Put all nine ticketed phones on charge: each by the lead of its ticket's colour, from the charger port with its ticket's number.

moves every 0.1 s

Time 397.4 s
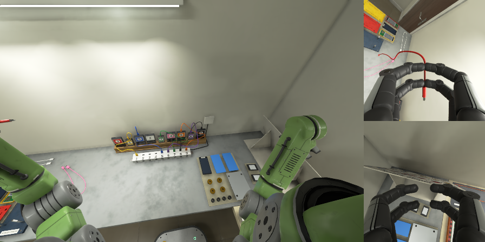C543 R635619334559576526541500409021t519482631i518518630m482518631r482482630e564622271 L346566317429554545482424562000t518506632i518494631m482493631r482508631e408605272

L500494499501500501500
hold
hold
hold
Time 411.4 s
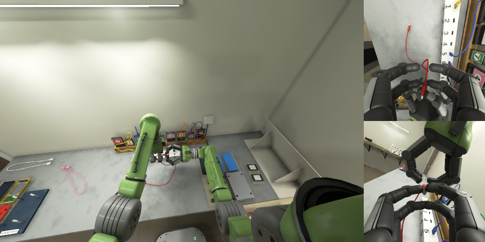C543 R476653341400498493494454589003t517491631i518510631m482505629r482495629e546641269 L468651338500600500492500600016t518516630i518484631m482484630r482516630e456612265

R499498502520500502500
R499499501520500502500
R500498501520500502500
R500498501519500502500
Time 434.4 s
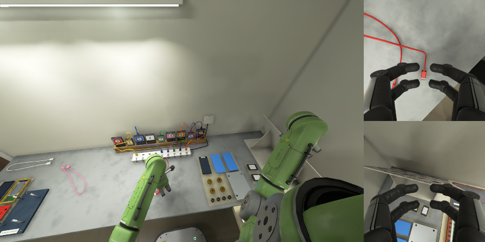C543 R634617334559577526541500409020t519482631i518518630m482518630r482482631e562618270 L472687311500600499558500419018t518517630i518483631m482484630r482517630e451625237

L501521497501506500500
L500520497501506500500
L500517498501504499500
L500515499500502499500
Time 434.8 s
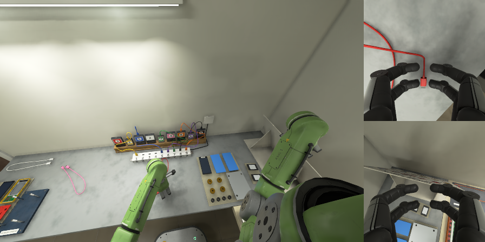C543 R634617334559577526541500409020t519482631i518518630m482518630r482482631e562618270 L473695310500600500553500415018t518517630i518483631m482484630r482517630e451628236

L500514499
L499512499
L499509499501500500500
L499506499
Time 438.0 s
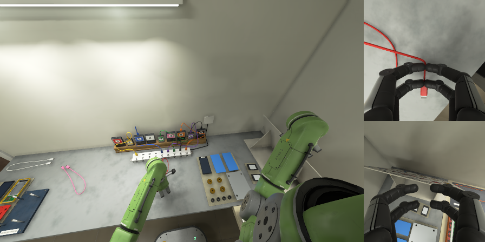C543 R634617334559577526541500409020t519482631i518518630m482518630r482482631e562618270 L472690310500600500550500414000t518508631i518494631m482493630r482508630e451626236

L498481501499518502500t501491494i500514491m500513492r500487492
L498485502499526503500i500515490
L497487503499530503500t500490493m500514491r500486491
L497488504498531503500t500489493i500516489m500515490r500485490
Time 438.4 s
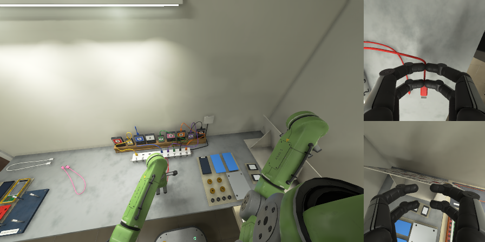C543 R634617334559577526541500409020t519482631i518518630m482518630r482482631e562618270 L472684312496600500515500401000t518508631i518494631m482493630r482508630e451625238

L497488504498531503500m500516490r500484490
L496489504498531503500t500488492i500517488m500516489r500484489
L496490504497531504500i500518487m500517488r500483488
L495490505497531505500t500487491i500519486m500518488r500482488
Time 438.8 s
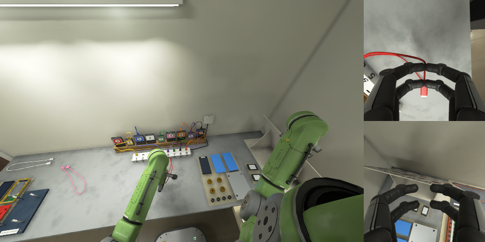C543 R634617334559577526541500409020t519482631i518518630m482518630r482482631e562618270 L470680314491600499471496404000t518508631i518494631m482493630r482508630e452625241

L495490506497531505500i500520486m500519487r500481487
L494490507496530505500t500487490i500520485m500519486
L494491507495530506500t500486490i500521485m500520486r500480486
L494491508495530508500i500522484m500521485r500479485
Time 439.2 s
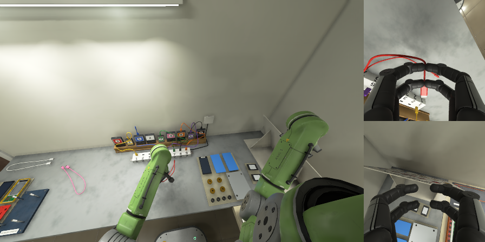C543 R634617334559577526541500409020t519482631i518518630m482518630r482482631e562618270 L468676317482598499434487426000t518507631i518494631m482493630r482508630e454625245

L493492508495530510500t500485489i500522483m500521484
L492492508495529511500i500523482m500522484r500478484
L492493508495528512500t500484488i500524481m500523483r500477483
L492493508496527514500m500523482r500476482
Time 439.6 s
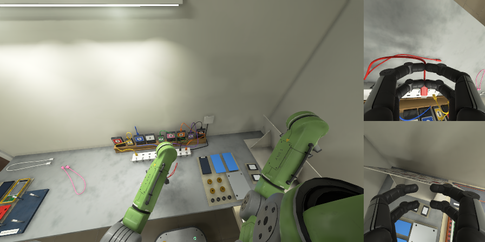C543 R634617334559577526541500409020t519482631i518518630m482518630r482482631e562618270 L465673320469595501415473455000t518507631i518494631m482493630r482508630e456625249

L492494508496527516500t500483487i500525480m500524481
L492494508496526518500i500526479m500525480r500475480
L493494509497525519500t500482486i500526478
L494494509499524520500i500527478m500526479r500474479
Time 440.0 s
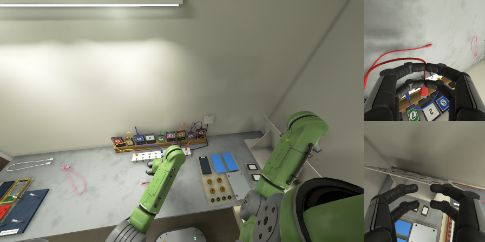C543 R634617334559577526541500409020t519482631i518518630m482518630r482482631e562618270 L461670325449585511414450490000t518507631i518494631m482493630r482508630e458629250

L494495508500521520500t500482485i500527477m500526478
L496497504501513513500t500481485i500528476m500527478r500473478
Lt500481484i500528475m500527477r500472477
L499499499501501501500t500480484i500529475m500528476r500472476
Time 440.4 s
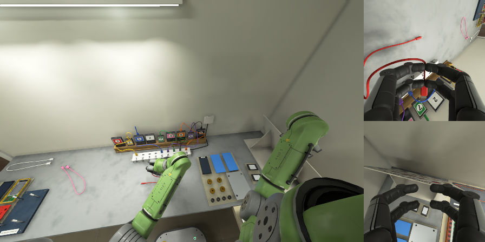C543 R634617334559577526541500409020t519482631i518518630m482518630r482482631e562618270 L459669328437574523425435506000t518507631i518494631m482493630r482508630e459633248

Li500529474m500529475r500471475
Lt500480483i500530473
Lt500479482i500530472m500530474r500470474
Li500531471m500530473r500470473
L499500499m500531472r500469472
Lt500478481i500532470m500531471
Li500532469r500468471
L499500499t500477480i500533468m500532470r500468470
Lm500533469r500468469
Lt500477479i500534467m500533468r500467468
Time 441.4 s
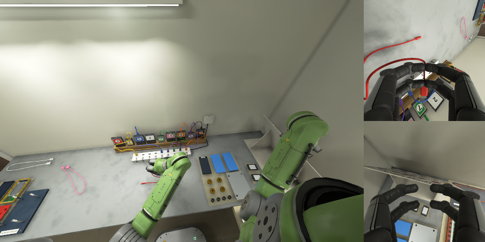C543 R634617334559577526541500409020t519482631i518518630m482518630r482482631e562618270 L459669328437574523425434506000t518506631i518494631m482493631r482508630e459633248

L498499500500503502500i500534466
L496498504501510511500t500476478i500534465m500534467r500466467
L494497507503517519500m500534466r500466466
L494497509504520523500
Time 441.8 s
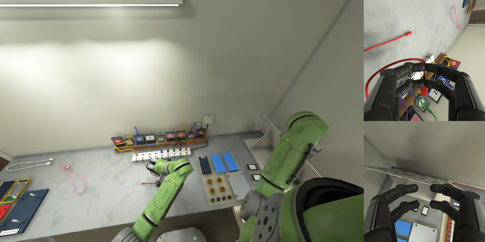C543 R634617334559577526541500409020t519482631i518518630m482518630r482482631e562618270 L458668330429562535440422516000t518506631i518494631m482493631r482508631e458635246

L493498510505521524500i500535465
L492498510506520524500
L491499510506520524500
L491500511506520525500
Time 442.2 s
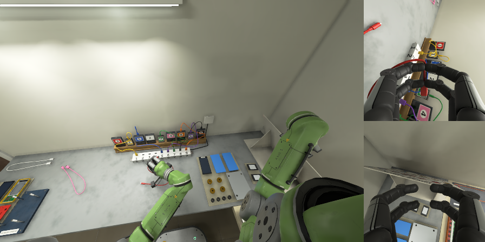C543 R634617334559577526541500409020t519482631i518518630m482518630r482482631e562618270 L455667336426533559475406522000t518506631i518494631m482493631r482508631e454639239

L490501511505520526500
L490500511504520525500
L490501511503519525500
L490501511502519526500
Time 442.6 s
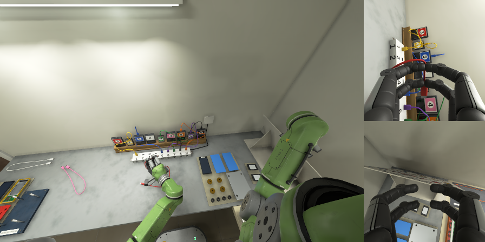C543 R634617334559577526541500409020t519482631i518518630m482518630r482482631e562618270 L451666342438506578516403519000t518506631i518494631m482493631r482508630e449641232

L490501512500518527500
L490502513498517528500
L490502514496515528500
L490502515493513528500
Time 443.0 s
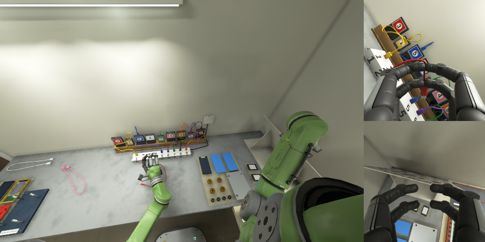C543 R634617334559577526541500409020t519482631i518518630m482518630r482482631e562618270 L448666348458489590555418515000t518506631i518494631m482493631r482508630e447642227

L489503515492511528500
L489503516491509529500
L489503517491507529500
L490503517491506529500
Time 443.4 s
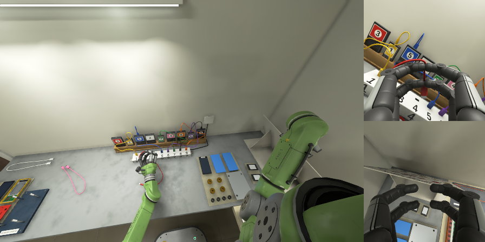C543 R634617334559577526541500409020t519482631i518518630m482518630r482482631e562618270 L445667356475487596585450516000t518506631i518494631m482493631r482508631e449642227

L491504517491505530500
L493505517491504530500
L495506516492503527500
L497505514494502523500
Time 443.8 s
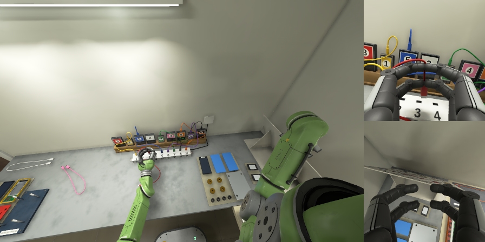C543 R634617334559577526541500409020t519482631i518518630m482518630r482482631e562618270 L443670363484491598598489515000t518506631i518495631m482493631r482508631e450642231

L497507511496502517500
L498509508
L499510505499501502500
L499507502
